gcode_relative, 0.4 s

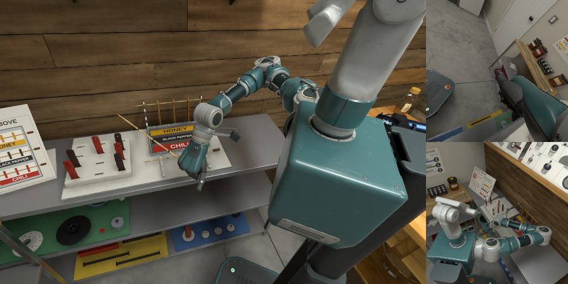R 339 -76 152, 1 -6 -100, 7 100 -5, 0, tips 54 100 78, 23 47 56, 5 45 53, -12 42 47, -29 44 50. Base. Camera 146 370 760, 23 -71 -67, -93 -37 7

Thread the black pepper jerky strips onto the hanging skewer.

G91 G1 X-8.4 Y118.3 Z-7.2 A1.6 B0.3 C-18.2 S0.0
M100 (little) 0.1 -0.5 -1.0
